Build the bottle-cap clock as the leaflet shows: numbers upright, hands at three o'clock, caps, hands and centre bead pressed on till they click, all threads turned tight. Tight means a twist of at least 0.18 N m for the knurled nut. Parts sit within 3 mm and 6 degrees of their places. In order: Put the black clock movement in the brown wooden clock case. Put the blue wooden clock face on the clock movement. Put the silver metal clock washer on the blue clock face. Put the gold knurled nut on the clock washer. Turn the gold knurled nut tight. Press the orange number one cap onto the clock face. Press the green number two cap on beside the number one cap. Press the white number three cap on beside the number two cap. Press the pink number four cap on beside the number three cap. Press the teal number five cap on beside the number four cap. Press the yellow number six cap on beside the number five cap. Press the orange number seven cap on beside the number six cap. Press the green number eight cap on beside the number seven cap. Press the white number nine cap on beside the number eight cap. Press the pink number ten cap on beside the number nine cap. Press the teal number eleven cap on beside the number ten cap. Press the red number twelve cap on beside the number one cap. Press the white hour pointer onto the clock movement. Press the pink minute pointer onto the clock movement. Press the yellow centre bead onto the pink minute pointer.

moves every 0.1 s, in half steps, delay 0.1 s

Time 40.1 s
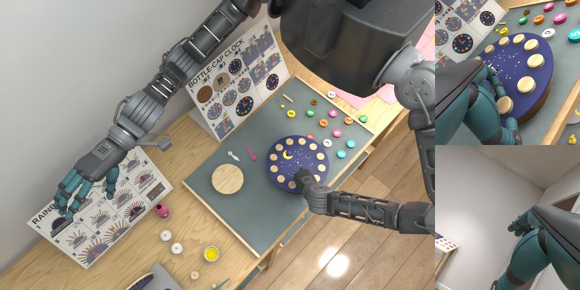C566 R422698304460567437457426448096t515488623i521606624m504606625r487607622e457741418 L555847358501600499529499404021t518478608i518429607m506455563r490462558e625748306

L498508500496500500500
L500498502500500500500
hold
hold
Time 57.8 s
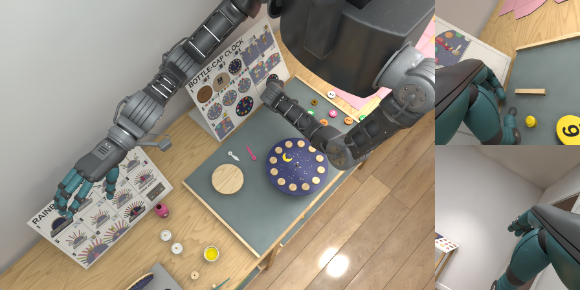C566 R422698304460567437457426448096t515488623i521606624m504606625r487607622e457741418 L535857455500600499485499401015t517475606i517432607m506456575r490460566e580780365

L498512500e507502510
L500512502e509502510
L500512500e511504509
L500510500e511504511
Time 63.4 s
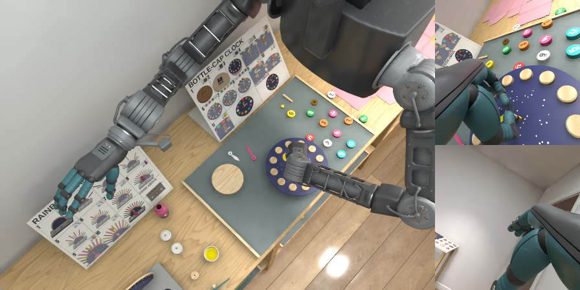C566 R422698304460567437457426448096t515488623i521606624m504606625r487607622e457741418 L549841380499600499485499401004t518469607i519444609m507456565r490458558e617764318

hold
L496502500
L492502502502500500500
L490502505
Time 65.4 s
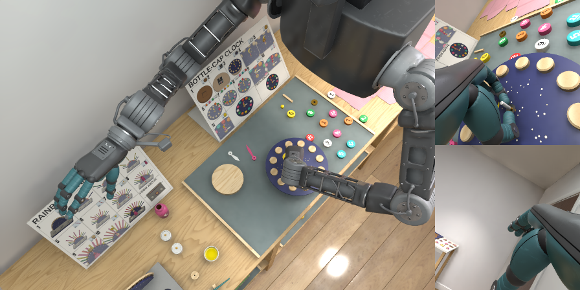C566 R422698304460567437457426448096t515488623i521606624m504606625r487607622e457741418 L547851381499600500485500401004t518469607i519444609m507456565r490458558e613767322

L500512500
L500512500
L500500500
hold
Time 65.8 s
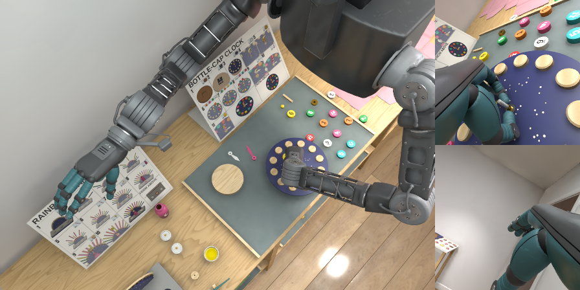C566 R422698304460567437457426448096t515488623i521606624m504606625r487607622e457741418 L547852381500600500485500401004t518469607i519444608m507456565r490458558e613768322

hold
hold
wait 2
Lt499498499
Lt499499499i500502499
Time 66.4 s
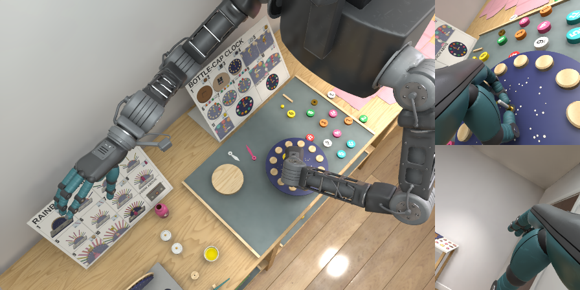C566 R422698304460567437457426448096t515488623i521606624m504606625r487607622e457741418 L548852381499600500485500401004t518469607i519444608m507456565r490458558e613768322

Lt500501500i500499500
L500498500t500503501i500497500
Lt500505500i500495500
Lt499512500i498483499m500501504r500501503
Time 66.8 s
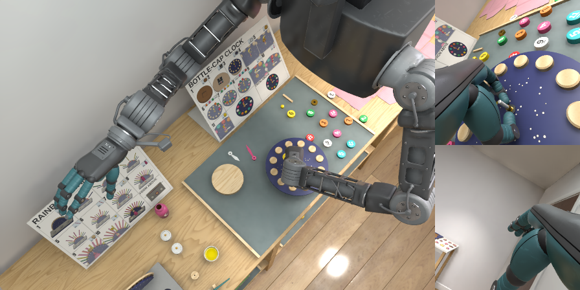C566 R422698304460567437457426448096t515488623i521606624m504606625r487607622e457741418 L548851381499600500485500401009t518472608i519441608m507456565r490458558e613768322

Lt499510499i498484499m500500506r500501505
Lt499505499i498489499m500500506r500501505
Lm500500505r500501505
Li499499500
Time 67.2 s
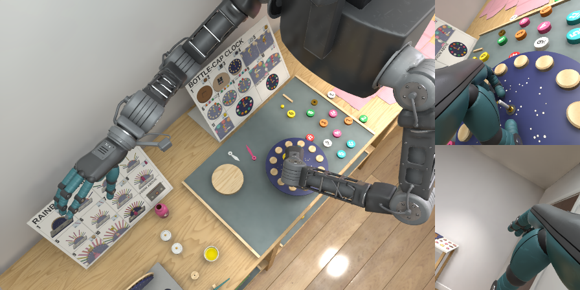C566 R422698304460567437457426448096t515488623i521606624m504606625r487607622e457741418 L548851381499600500485500401025t517481606i517426607m507456572r490459564e613767322

Lm500500502
Lm500500501r500500501
L500498500
L500482500
L500462500m500500501
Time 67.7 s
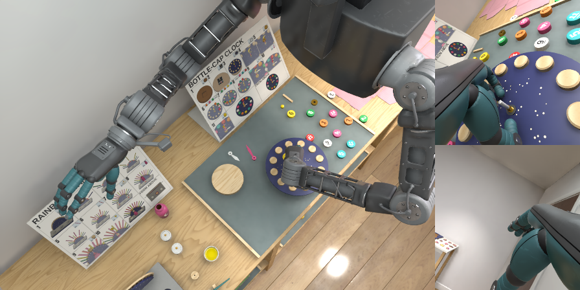C566 R422698304460567437457426448096t515488623i521606624m504606625r487607622e457741418 L548850381499600500485500401025t517481606i516425607m507456574r490460566e614767321

L505446512500496500500
L510438529500490500500
L519462557500480500500
L529498583500470500500
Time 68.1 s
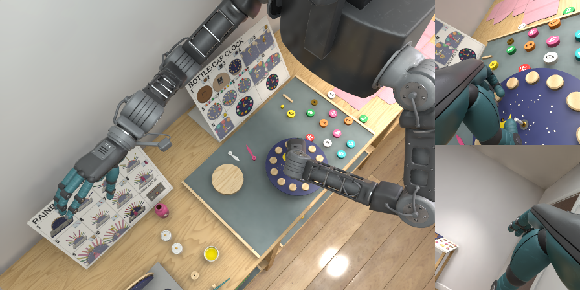C566 R422698304460567437457426448096t515488623i521606624m504606625r487607622e457741418 L549840385499600500490500401025t517481606i516425607m507456574r490460566e616765320

L536520598500464500500
L538524600500464500500
L536522598500464500500
L536522598500464500500
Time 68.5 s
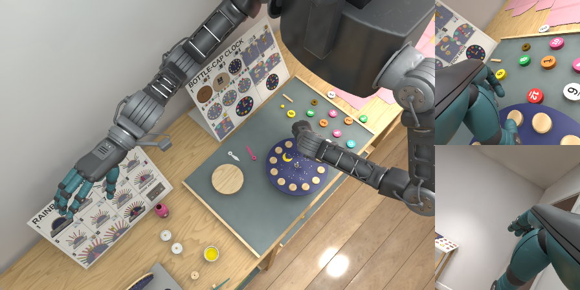C566 R422698304460567437457426448096t515488623i521606624m504606625r487607622e457741418 L556844404500600499515499401025t517481606i516425607m507456574r490460566e624769328

L536522600500464502500
L536524598500462502500
L536522598500462500500
L536522598500464500500
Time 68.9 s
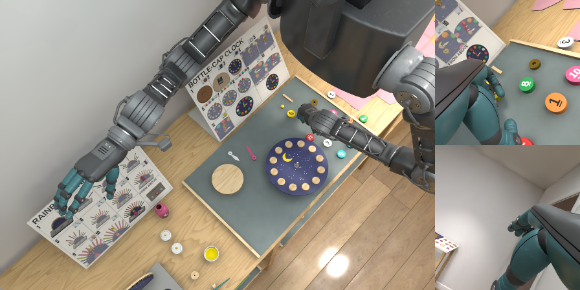C566 R422698304460567437457426448096t515488623i521606624m504606625r487607622e457741418 L565849428500600500544499410025t517481606i516425607m507456574r490460566e638774349

L534522598500464502500
L533524594498464502500
L528518579498472500500
L519512555500480500500
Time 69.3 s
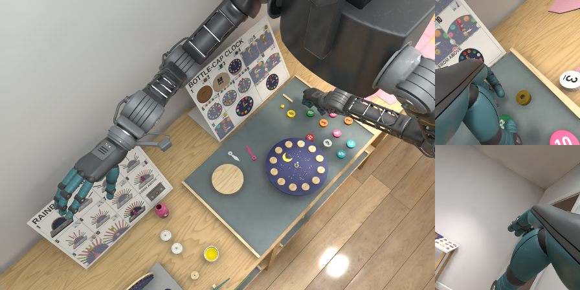C566 R422698304460567437457426448096t515488623i521606624m504606625r487607622e457741418 L572854445501600500563499422025t517481606i516425607m507456574r490460566e646773367

L507508526500488502500
L505504510
hold
hold
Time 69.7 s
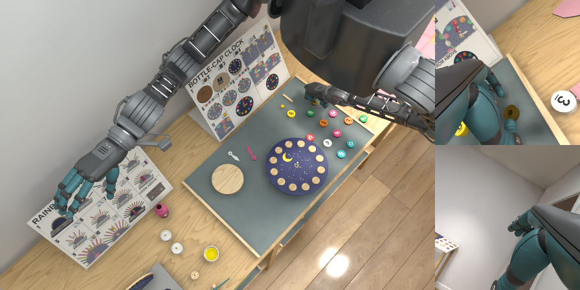C566 R422698304460567437457426448096t515488623i521606624m504606625r487607622e457741418 L574855451500600500568500427025t517481606i516425607m507456574r490460566e650770377

L494502496498492500500
L492504496498486500500
L494502500498490500500
hold
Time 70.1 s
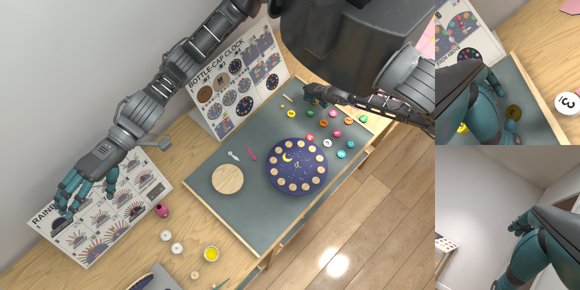C566 R422698304460567437457426448096t515488623i521606624m504606625r487607622e457741418 L573856450500600499573499432025t517481606i516425607m507456574r490460566e652769381

hold
hold
L500514500t500496500i500505500
L500526498
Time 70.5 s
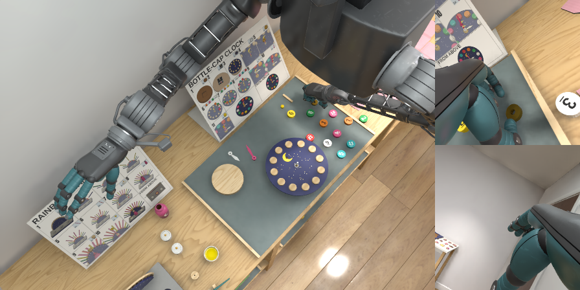C566 R422698304460567437457426448096t515488623i521606624m504606625r487607622e457741418 L573856450500600498573499432023t517480606i516426607m507456574r490460566e651769381

L500528498i500505500
L500520498i500505500
L502512500t501497500i501505500
L500506500i501505500
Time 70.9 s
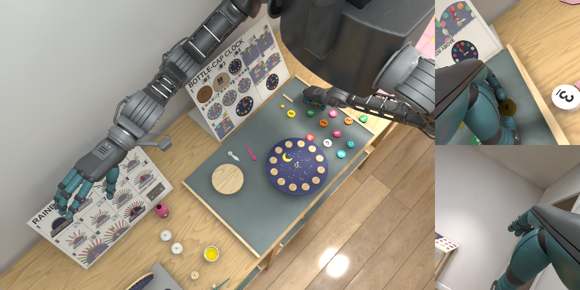C566 R422698304460567437457426448096t515488623i521606624m504606625r487607622e457741418 L573861450500600498573499432017t517476606i517433607m507456574r490460566e650770381

Lt501497500i501505500
Lt500497500i500504501
L502502498500500498500t500496500i500504501
Lt500498499i500502499m500500499
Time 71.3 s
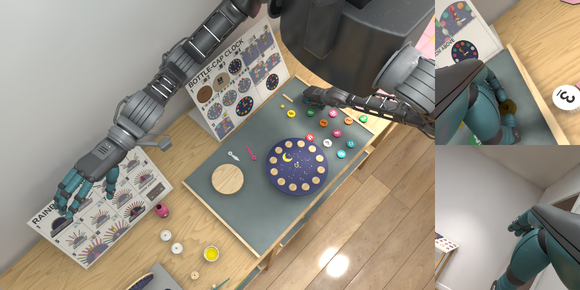C566 R422698304460567437457426448096t515488623i521606624m504606625r487607622e457741418 L572861450500600499573499432011t517473607i518437608m507456574r490460566e649770381

Lt500495497i501505497m500500497r500500497
Lt501492496i502508495
Lm500500497r500500497
L502498498t501492497i502510496m500500497r500500497
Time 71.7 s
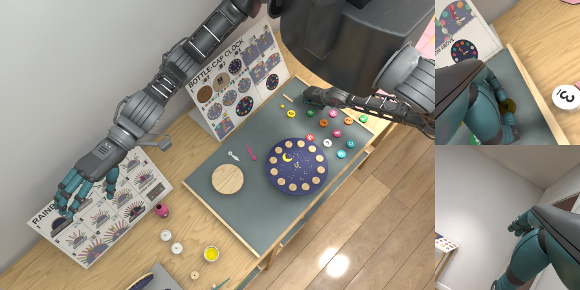C566 R422698304460567437457426448096t515488623i521606624m504606625r487607622e457741418 L572861450500600499573499432010t518471606i518436607m507456571r490460563e649770381

L502480494500496500500t500492497m500500497
L497460486500490500500m500500497r500500497
L486448457500476500500
L474450425500458500500m500500497r500499497
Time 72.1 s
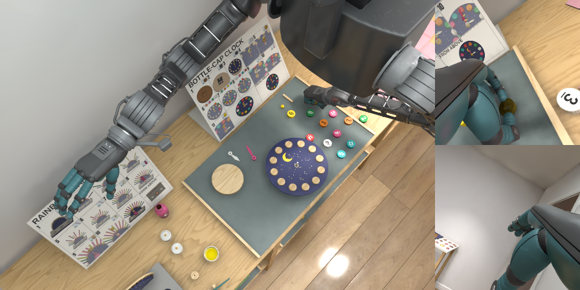C566 R422698304460567437457426448096t515488623i521606624m504606625r487607622e457741418 L571854446501600499578499438010t517471607i519437608m507456568r490460559e654767381

L470460402500446500500
L468472396500442500500m500500497r500499498
L466478394498442500500
L466478392498442500500t501492496m500499498r500499499
